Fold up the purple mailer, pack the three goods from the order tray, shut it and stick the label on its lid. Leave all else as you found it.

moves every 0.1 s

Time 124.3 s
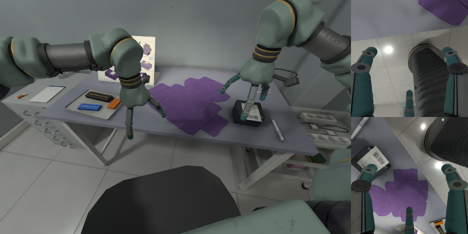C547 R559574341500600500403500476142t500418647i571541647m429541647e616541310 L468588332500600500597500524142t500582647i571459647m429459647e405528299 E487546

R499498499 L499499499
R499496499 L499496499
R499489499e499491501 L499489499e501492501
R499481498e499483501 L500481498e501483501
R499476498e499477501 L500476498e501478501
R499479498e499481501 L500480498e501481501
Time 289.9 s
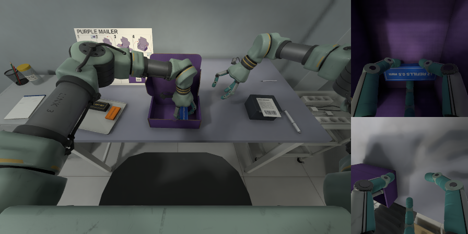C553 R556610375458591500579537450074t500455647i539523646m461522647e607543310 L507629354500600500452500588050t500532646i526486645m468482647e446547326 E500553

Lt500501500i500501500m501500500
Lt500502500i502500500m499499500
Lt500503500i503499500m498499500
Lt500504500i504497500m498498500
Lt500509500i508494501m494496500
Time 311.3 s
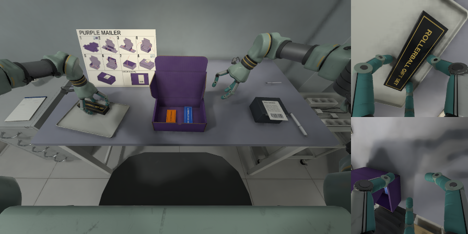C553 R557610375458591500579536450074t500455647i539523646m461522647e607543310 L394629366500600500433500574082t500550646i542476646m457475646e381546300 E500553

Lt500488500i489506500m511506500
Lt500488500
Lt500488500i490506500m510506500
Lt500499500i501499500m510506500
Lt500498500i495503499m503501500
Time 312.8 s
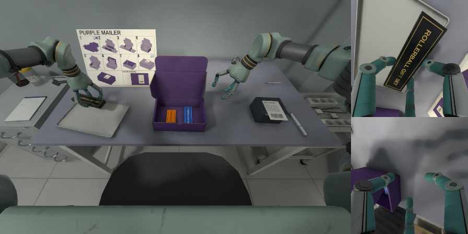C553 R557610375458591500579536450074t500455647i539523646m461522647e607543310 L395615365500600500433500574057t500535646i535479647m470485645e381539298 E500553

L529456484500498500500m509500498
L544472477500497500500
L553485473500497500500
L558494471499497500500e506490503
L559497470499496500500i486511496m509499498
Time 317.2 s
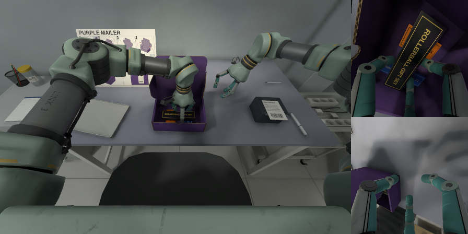C553 R556610375458591500579537450054t500466647i531518647m470517647e606542310 L507625350500600500415500553059t500535646i538478647m470485646e444545326 E500553

Rt500512500i490494500m511494500 Lt500504500i502499500m497498500
Rt500506500i490494500m505497500 Lt500505500i503498500m496497500
Rt500506500i496498500m505497500 Lt500511500i508496499m490493500
Ri496497500m503498500 Lt500509500i506497499
Rt500505498i496498498m506496498 Li502499499m493494500
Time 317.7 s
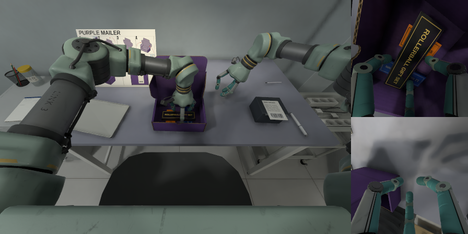C553 R556610375458591500579537450034t500476647i522513647m478513647e607542310 L507625351500600500415500553076t500545646i544475647m462480646e444545326 E500553

Rt500501500i498499500m502499500 Li498501500m497497501
R499495497500501500500 L499496499m498498501
R498479491498505504500i500500501 L498484498
R497460485495510507500t500499500 L497470495500502500500
R497445480493514510500 L494457484500505500500
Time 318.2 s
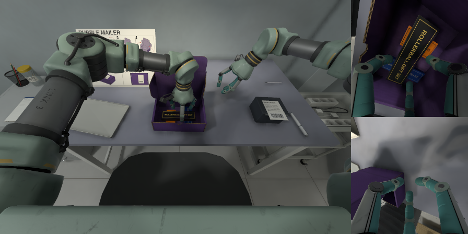C554 R556602372453588500573539444030t500477647i520512647m480512647e609540307 L506619350500600500415500553080t500547646i542476647m459476647e443542326 E500553

R496440477492516511500 L490454472500510500500
R496440477492516511500 L488460467500519500500
R495440478492516512500 L489469471500527500500
R491442480491516512500 L492481479500533500500
R485443483491517513500 L494490486500535500500
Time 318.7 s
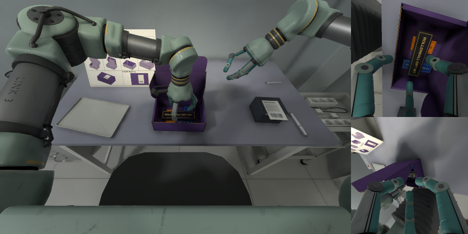C553 R554577363439579503550541424030t500477647i520511647m480512647e618533298 L503605339500600501438500579080t500547646i542476647m458476647e436530324 E500553

R475447489490518513500e504486491 L494496492502535500500
R465451495491519513500 L494498496505534500500
R456457501491519513500 L492499501509532498500
R451462505491519513500 L492500504512530497500
R450465507490519514500 L491501507515526496500
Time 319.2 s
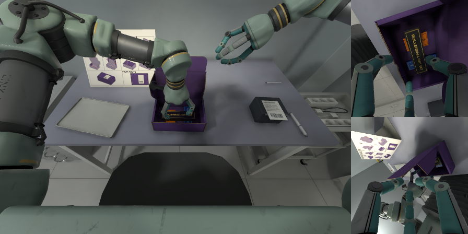C553 R537557363427567512518536409030t500477647i520511647m480512647e618528296 L500605339504599511482490598080t500547646i542476647m458476647e432527323 E500553

R449467507491518513500 L491503509516522496500
R448476505493515511500 L492511508513517496500
R447486503495510507500 L494519506510512497500
R447499502497506504500 L496528503505507498500
R451506501e474495520 L498530501503503499500e501520504
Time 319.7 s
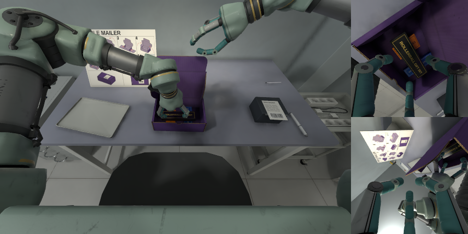C553 R515550366422559519498528404030t500477647i520511647m480512647e611524303 L498612343512596525502475597080t500547646i542476647m458476647e425530322 E500553

R466506500500501501500e481497514 L499522499
R483503499
L500501498
hold
hold
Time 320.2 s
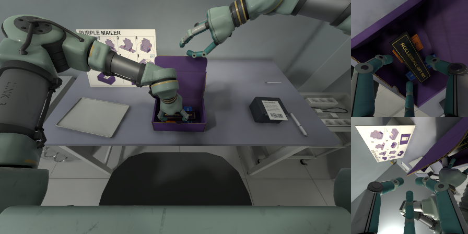C553 R509552366422559520497528404030t500477647i520511647m480512647e606523306 L498617343513596525503474597080t500547646i542476647m458476647e426533323 E500553

hold
hold
R499509498 L499500495t500495500i496502500m504502500
R500520498501500500500 L499501491
R500531498 L499502488t500495500i496503500m504502500
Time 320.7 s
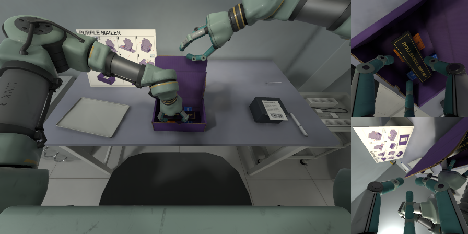C553 R509556365422559520497529404030t500477647i520511647m480512647e607525306 L498617341513596525502474597073t500543646i539477647m461478647e426533323 E500553

R500532499502500500500 L500501490t500496500i496503500m504503500
R499524498502500500500 L500500493t500498500
Lt500490498i487507497m513508497
R499502498 Lt500482496i477512493m523512493
Lt500501500i500499500m500499500
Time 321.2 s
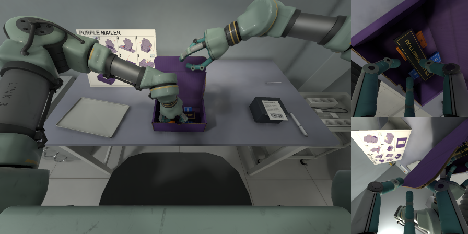C553 R509564365421558521497530405030t500477647i520511647m480512647e608530306 L498618339513596525503474597047t500533645i527485644m473485644e426534323 E500553

Lt500507502
hold
hold
R499499499504500499500t500505500i496498500m505497500 L499499499
R500500498508500499500 Li502498501
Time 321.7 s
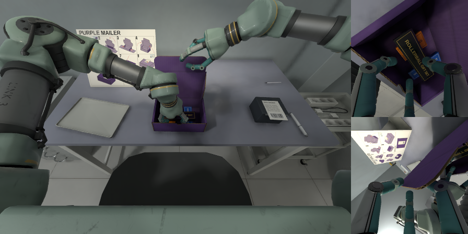C553 R509564365422558522497533405026t500479647i519511647m482511647e608530306 L498618339513596525503474597062t500540647i534481646m467481646e426534323 E500553

R500501497512500499500t500505500i496497500 Lm498499501
R501501495513500500500t500505500i495497500m505497500
R500501495513500500500t500505500m505497500 Li501499500m499499500
R500501494512500500500t500505500i495497500m505497500
R500501495511500499500t500500499i495497500m505497500
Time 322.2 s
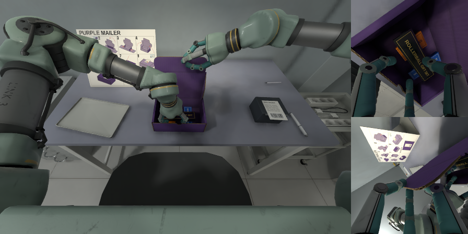C553 R509565365422554532498548412014t500484647i513509647m488507647e612529303 L498618339513596525503474597064t500540647i535480647m465480647e426534323 E500553

R500501495510500499500t500500499i495496499m505497499
R499500495508500500500t500500499i495495499m505497499
R499500495507500500500i495495499m505497499
R499500496506500500500i496496500
R499500496506500500500i495496499m503498500e500494498 Li499500500
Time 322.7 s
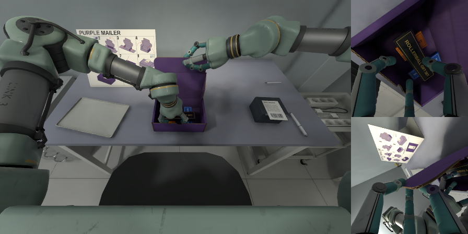C553 R510566363422550538498559419007t500482647i507506648m494503647e613528301 L498618339513596525502474597065t500540647i536480647m465480646e426534323 E500553

R499500495505500500500t500507497i494495495m506497496e500494498
R499500494504500500500t500516492i484489487m517491488e499495499
R499502493506501499500t500524487i475483478m526486478e501500499
R499504490508501499500t500523486i475482477m526488478
R499507487511500499500
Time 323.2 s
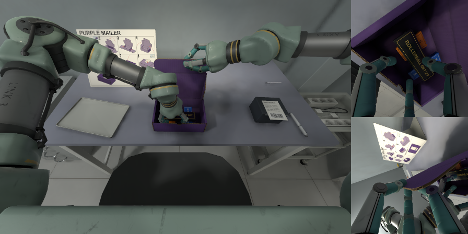C553 R510566361422546543498566425002t500485646i504504645m495499645e614526300 L498618339513596525503474597064t500540647i535480647m465480646e426534323 E500553

R499509485513500500500i476484479
R499509489511500500500t500523487
Li500500499
hold
R499505500
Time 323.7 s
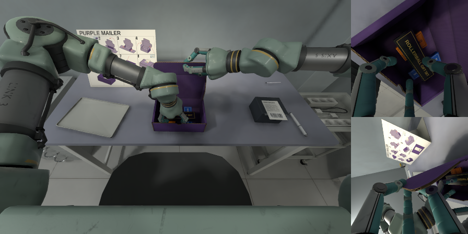C553 R510567358422540548498575434002t500484646i503503644m495498645e618533299 L498618339513596525503474597063t500540647i534481646m465480646e426534324 E500553

hold
R499505500
R499509497503501499500
R499515493510501499500 Li500499501
R498521490516501499500
R498525489519501499500t500524486
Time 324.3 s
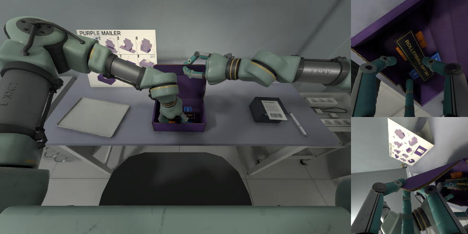C553 R509569356422533553498584445003t500482647i502500643m493495644e620541299 L498618340513596526503474597064t500540647i535480647m465480646e426534324 E500553

R498527491518501499500i478488481e504565496 Li500499500
R497528493515501499500e500570494
R498525496513502499500e498574490 Lm500499501
R499516497509502499500e497555491
Ri477487480e496531495
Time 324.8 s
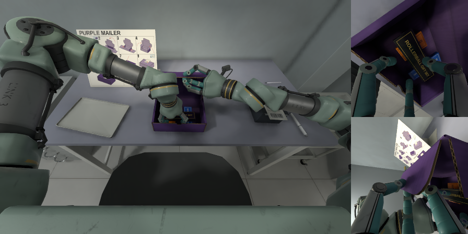C553 R509577353422521559499594465001t500484646i503502644m495497644e621568295 L498618339513596525502474597064t500540647i535480647m465479647e426534323 E500553

Lm500501500
hold
hold
R499508499505500500500e495531493
R498514498510500499500e488558485
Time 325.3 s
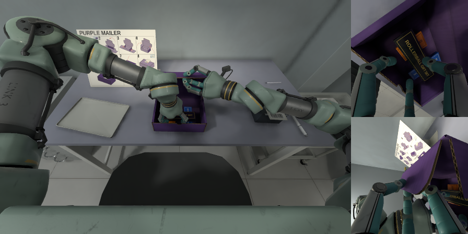C553 R509578353423519560499595469001t500484646i503502644m495497644e621572294 L498618339513596525503474597064t500540647i535480647m465480647e426534323 E500553

R499520497515500499500e484577475
R499521499516500499500e481573471
R500522501517501499500e481563471
R500521504517501499500e482551473
R500516504e486535481
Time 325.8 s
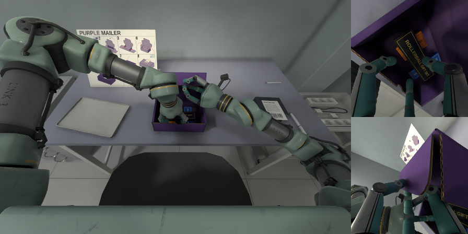C553 R509584353423505563500600491001t500484646i504503645m496498644e614600283 L498618339513596525503474597064t500540647i535480647m465480647e426534324 E500553

R500507502500501500500e491517492
R500499499490501500500e494504503
R500494498485500500500e496498509
R500494497486500500500e496497509
R500496498
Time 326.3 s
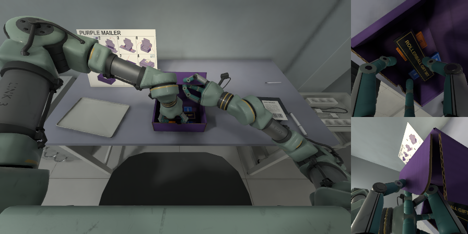C553 R509583353423510563499599483001t500484646i504503645m496499644e611604283 L498618339513596525503474597064t500540647i535480647m465480647e426534323 E500553

hold
R500502499497500500500
hold
hold
R500502500
L498492500
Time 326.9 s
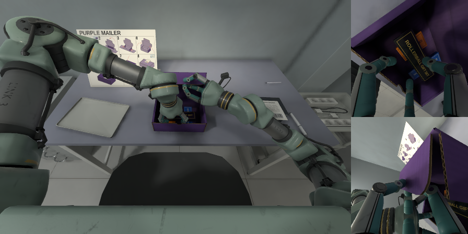C553 R509583352423511563499598481001t500484646i504503645m496499644e611603283 L498618339513596525503474597064t500540647i535480647m465480647e426534323 E500553

L497479502500500499500
L487469498499501497500
L471467488498502493500
L454470483497502490500
L445473484497502487500
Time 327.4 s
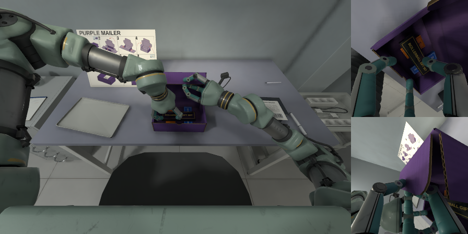C553 R509583352423511562499598481001t500484646i504503645m496499644e611603284 L490608337519595523503476597064t500540647i535480647m465480647e413529318 E500553

L442475495497502486500e417504456
L442479507496503486500
L444482519496503486500
L448484527496503486500
L458488535497503488500
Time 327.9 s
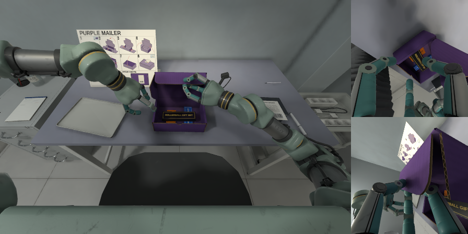C553 R510583353423511563499598481001t500484646i504503645m496499644e611603284 L469599339538591518502480598064t500540647i535480647m465480647e382533299 E500553

L473493543498502491500
L487497549498502493500
L496500552499501495500
L504501542499501496500
L513501525
